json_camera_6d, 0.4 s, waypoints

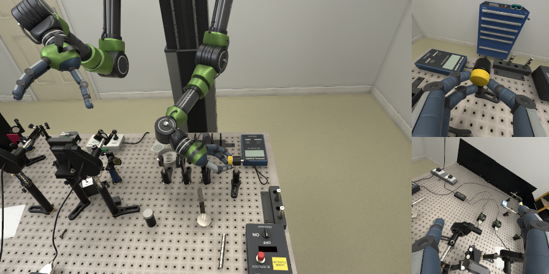R -365 -96 608, 6 95 -31, -86 -11 -50, 126, tips 0 -75 146, 12 74 147, -12 74 147. L 73 87 860, 89 28 37, 11 65 -76, 19, tips 0 19 145, 12 -23 147, -12 -11 143. Camera 751, -6 -75 -66
{"right": {"position": [-0.365, -0.096, 0.608], "rotation": [0.504, -0.297, -0.811, -0.862, -0.107, -0.496], "gripper": 0.126, "thumb": [0.000, -0.075, 0.146], "index": [0.012, 0.074, 0.147], "middle": [-0.012, 0.074, 0.147]}, "left": {"position": [0.073, 0.087, 0.860], "rotation": [0.450, -0.709, -0.542, 0.107, 0.646, -0.756], "gripper": 0.019, "thumb": [0.000, 0.019, 0.145], "index": [0.012, -0.023, 0.147], "middle": [-0.012, -0.011, 0.143]}}

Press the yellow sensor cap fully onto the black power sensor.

{"right": {"position": [-0.363, -0.095, 0.608], "rotation": [0.506, -0.296, -0.810, -0.861, -0.108, -0.498], "gripper": 0.126, "thumb": [0.000, -0.075, 0.146], "index": [0.012, 0.074, 0.147], "middle": [-0.012, 0.074, 0.147]}, "left": {"position": [0.083, 0.087, 0.859], "rotation": [0.448, -0.710, -0.543, 0.108, 0.646, -0.756], "gripper": 0.004, "thumb": [0.000, 0.001, 0.137], "index": [0.012, -0.004, 0.141], "middle": [-0.012, -0.005, 0.141]}}
